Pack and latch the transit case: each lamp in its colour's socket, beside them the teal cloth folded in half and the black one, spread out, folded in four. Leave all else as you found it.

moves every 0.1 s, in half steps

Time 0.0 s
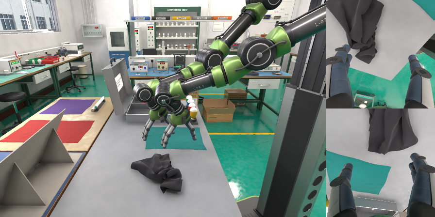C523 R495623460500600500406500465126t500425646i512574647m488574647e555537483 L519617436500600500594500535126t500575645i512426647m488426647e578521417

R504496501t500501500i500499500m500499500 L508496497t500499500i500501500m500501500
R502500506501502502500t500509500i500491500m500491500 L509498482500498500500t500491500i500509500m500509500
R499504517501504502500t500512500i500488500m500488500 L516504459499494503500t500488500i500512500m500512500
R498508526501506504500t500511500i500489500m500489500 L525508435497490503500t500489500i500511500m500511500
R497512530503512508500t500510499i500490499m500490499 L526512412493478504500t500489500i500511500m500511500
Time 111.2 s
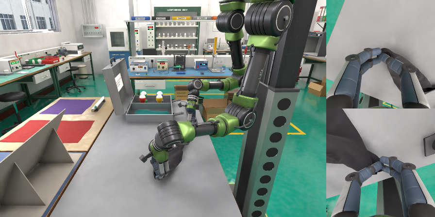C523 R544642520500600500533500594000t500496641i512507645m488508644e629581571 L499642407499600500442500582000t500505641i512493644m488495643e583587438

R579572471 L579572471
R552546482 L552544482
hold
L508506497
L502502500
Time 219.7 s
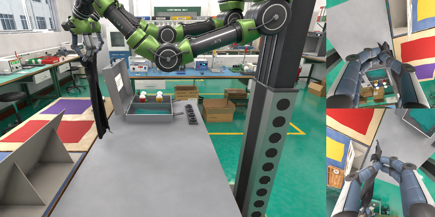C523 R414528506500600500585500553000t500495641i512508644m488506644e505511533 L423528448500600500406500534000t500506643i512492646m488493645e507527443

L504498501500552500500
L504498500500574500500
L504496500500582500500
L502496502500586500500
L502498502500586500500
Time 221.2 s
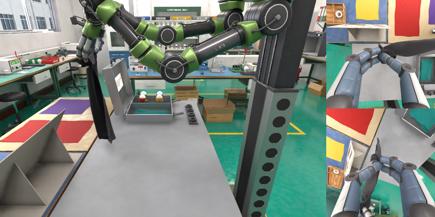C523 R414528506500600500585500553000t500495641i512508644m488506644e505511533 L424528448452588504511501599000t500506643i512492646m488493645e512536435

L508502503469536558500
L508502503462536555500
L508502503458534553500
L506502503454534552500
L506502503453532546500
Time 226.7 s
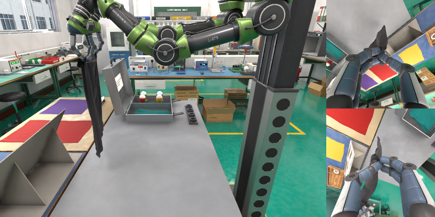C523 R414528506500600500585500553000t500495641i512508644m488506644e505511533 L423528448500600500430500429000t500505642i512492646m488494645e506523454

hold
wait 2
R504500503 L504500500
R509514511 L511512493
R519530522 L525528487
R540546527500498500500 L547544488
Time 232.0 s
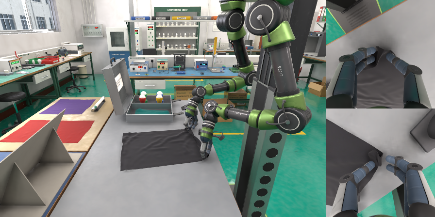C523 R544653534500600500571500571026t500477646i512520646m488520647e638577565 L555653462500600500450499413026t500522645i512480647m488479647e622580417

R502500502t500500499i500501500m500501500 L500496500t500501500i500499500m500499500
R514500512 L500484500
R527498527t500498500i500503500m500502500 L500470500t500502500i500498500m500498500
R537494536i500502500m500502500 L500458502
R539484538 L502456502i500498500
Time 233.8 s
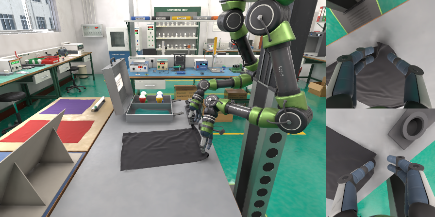C523 R551645540500600500571500571029t500476645i512523647m488523646e648572558 L554645462500600500450500413030t500524645i512477646m488477647e623579416

hold
hold
R500496500 L500496500
R500484500e500484500 L500484500e500486502
R500466500e500466500 L500466500e500468502
R500448500e502450500 L500448500e500452500
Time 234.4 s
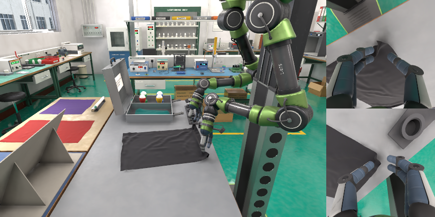C523 R551641540500600500571500571029t500476645i512523647m488523646e648570559 L554642462500600500450500413030t500524645i512477646m488477647e623578417

R500436500e502444500 L500436500e500444500
R500436500e502442500 L500436500e500444500
R500438500e502442500 L500436500e500444500
R500442500e502444500 L500442500e500444500
R500452500e500444500 L500452500e500444502
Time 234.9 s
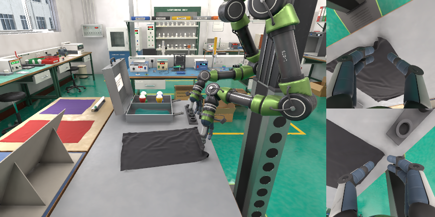C523 R551629540500600500571500571029t500476645i512523647m488523646e648559559 L554629462500600500450499413030t500524645i512477646m488477647e623566416

R500468500e498456498 L500470500e500456502
hold
hold
hold
hold
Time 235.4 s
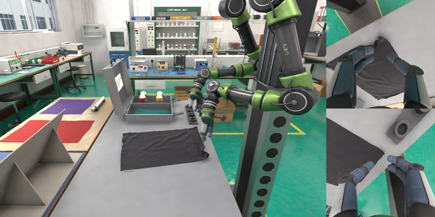C523 R551626540500600500571500571029t500476645i512523647m488523646e647553559 L554627462500600500450500413030t500524645i512477646m488477647e623561417

R479504493500470500500t500497500i500502500m500502500 L481502496500468500500t500502500i500498500m500497500
R458508485500438500500t500496500i500504500m500504500 L461508493500438500500t500504500i500496500m500495500
R437512479500412500500t500496500i500504500 L444514489502412502500t500504500i500496500
R431514478500402500500t500496500i500504500m500504500 L436514488504406503500t500504500i500496500
R429514476500400500500t500497500i500503500m500503500 L436516486509408509500t500504500i500496500m500497500
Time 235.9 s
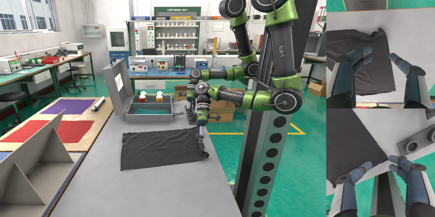C523 R542628537500600501531499595038t500472645i512527647m488527647e635560556 L546629460498600501494501400039t500529646i512473647m488473647e619565427

R430514474498400500500t500496500i500504500m500504500 L436514486514412514500t500504500i500496500m500496500
R430512474498400500500 L440516485519412520500t500504500i500496500m500496500
R432512474498400500500t500496500i500504500m500504500 L442514483521410524500t500503500i500496500m500496500
R432512474500400500500i500504500m500504500 L442514485523408523500t500504500i500496500m500496500
R432512474500402500500t500496500i500504500m500504500 L442516485523404521500i500496500m500496500
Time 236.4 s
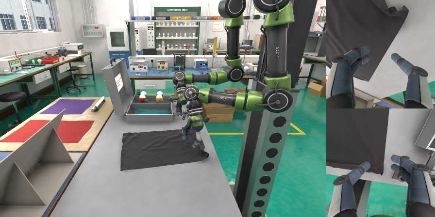C523 R528631532499600500462499593048t500467645i512532647m488532647e610568556 L533632458481598509552518417050t500534646i512467647m488467647e615567437

R435512476503406508500i500504500m500504500 L440516485524398517500t500504500i500496500m500496500
R435512476502410518500t500496500i500504500m500504500 L442516485524396513500t500504500i500496500m500496500
R437512476503414528500 L450512488521408509500t500504500i500496500m500495500
R439512475506414532500t500496500i500504500m500504500 L461508491517422506500t500503500
R439512475508410533500 L469506492514436502500m500498500
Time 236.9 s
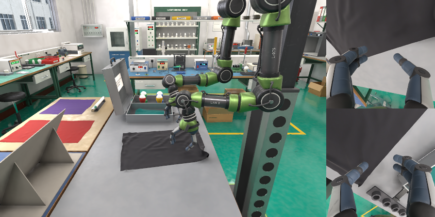C523 R514634527485599499416488553058t500462645i512537647m488537647e593569555 L522635455468595506589532468060t500539646i512462647m488462647e609568442

R439512475510404533500t500496500i500504500m500504500 L469508492514438500500t500503500i500496500m500497500
R437514476514398529500t500496500i500504500m500504500 L461510493518424496500t500503500
R439512475515398524500t500497500i500503500m500503500 L453510492519414492500
R456508483514424514500 L461508493515430492500i500499500
R477504491
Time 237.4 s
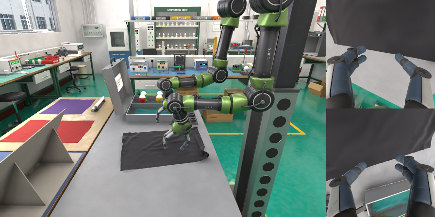C523 R502637523471595492405470492066t500458645i512541647m488541647e584569552 L514637453470595501594530518065t500542645i512459647m488460647e600569444

R494500497 L494500499504484498500
L502498500
hold
hold
hold
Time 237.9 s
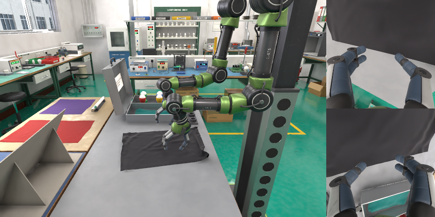C523 R501637522471595492405470488066t500458645i512541647m488541647e583569551 L513637453471596500593529522066t500542645i512459647m488459647e599569445

R503508506500498498500 L503508506500500498500
R505520511501498494500 L505520511500502496500
R506538515504496487500 L508538515499502488500
R506554513508496479500 L506556515500504482500
R501572510510496467500 L503572512499506472500
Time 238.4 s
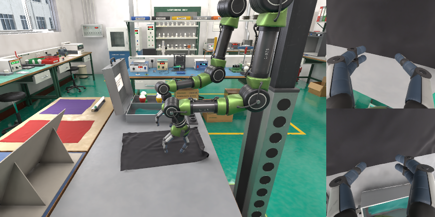C523 R502644525478597494404478485066t500458645i512541647m488541647e580568550 L514644455477597500595522521066t500542645i512459647m488459647e596569445

R498580504513496456500 L499580506498506466500
R496570500511496460500 L498570502498506464500
R498550500509498473500 L498552500500506466500
R504526501504498485500 L500528500
R506510501 L502510502501502488500
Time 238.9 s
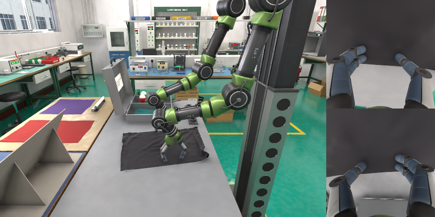C523 R502655525499600500402499483066t500458645i512541646m488541646e560562545 L514655456499600500599501517066t500542645i512459647m488459647e578568446

L506506501
hold
Ri500499500
hold
Rt500503500i500497500m500497500 Lt500497500i500502500m500502500
Rt500511499i500492500m500492500 L504504500t500490499i500507500m500507500
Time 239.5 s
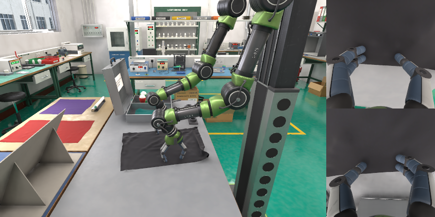C523 R502655525499600500402499483066t500459645i512542646m488542646e559562544 L514655456500600500599500517066t500541645i512458646m488458646e577568446

R504504502t500520497i500485499m500485499 Lt500481497i500515499m500515499
Rt500530492i500476496m500476496 L504504500500502500500t500471492i500523496m500523496
Rt500528491i500474495m500474495 Lt500472491i500526495m500527495
Rt500489503i500501501m500501501 Lt500482495i500520496m500522496
R506500501500498500500t500482506i500509503m500508503 Lt500493499i500509498m500512498
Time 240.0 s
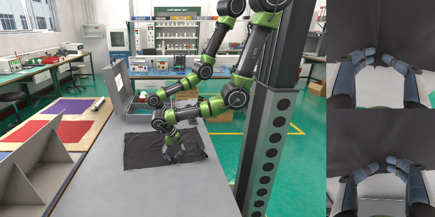C523 R502656525500600500402500482016t500487639i512520643m488520643e560562544 L514656456500600500599500516010t500509637i512483643m488482643e577568446

Rm500514505 L504498502500502500500t500508505i500496502m500497502
Rt500493503i500508503m500510504 Lt500519507i500488504m500488504
R500502500t500496502 Lt500521507i500486504m500486504
Rt500501501i500499501m500500501 Lt500512504i500492503m500491503
Rt500509498i500492499m500493499 Lt500505502i500493503m500492503
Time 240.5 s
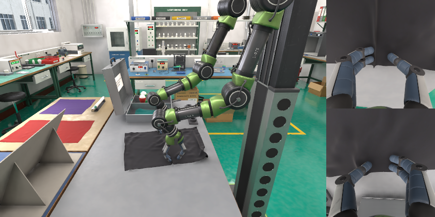C523 R503655525500600500402500482039t500471645i512528647m488526647e560562544 L514655456500600500599500515032t500525645i512476645m488477645e577568446

R498504500500498500500t500517494i500486496m500487496 Lt500499500i500500501m500499501
R500504500t500524491i500481494m500483494 L500502500500502500500t500494499i500504500m500504500
Rt500522491i500480494m500481494 Lt500486496i500510498m500510498
Rt500512496i500488497m500488497 Lt500478492i500516495m500516495
Rt500487508i500508505m500509505 Lt500476489i500519493m500519493
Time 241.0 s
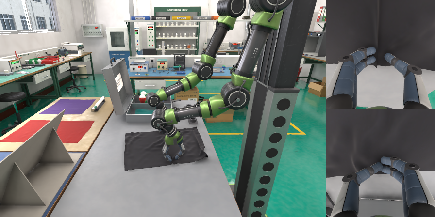C523 R502655525500600500402500481000t500497636i512507641m488506641e560562544 L514655456500600500599500514012t500514642i512484644m488485644e577568446

R502498500500498500500t500485508 Lt500484493i500515495m500514495
Rt500487507i500509504m500510504 Lt500493498i500509498m500509498
Rt500495503i500505503m500506503 L502500500500502500500t500498501i500504500m500505500
Rt500499501i500501501m500501501 Lt500495499i500507498m500508498
Rt500509497i500493498m500493498 Lt500495499i500506498m500507498
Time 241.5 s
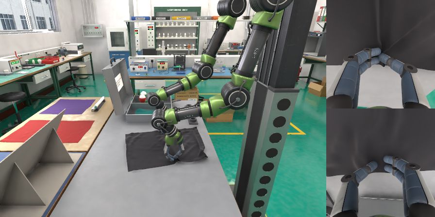C523 R502655525500600500402500480014t500484645i512515646m488515646e559562544 L514655456500600500599500514000t500504639i512492643m488492643e577568446

Rt500519491i500484494m500484494 Lt500488495i500512495m500513495
R502502502500498500500t500525486i500479491m500480491 Lt500486493i500514494m500514494
Rt500519489i500483492m500483492 Lt500486492i500515493m500515493
Rt500513494i500488495m500488495 L504502500500502500500t500485492m500516493
Rt500490508i500504505m500505505 Li500515493
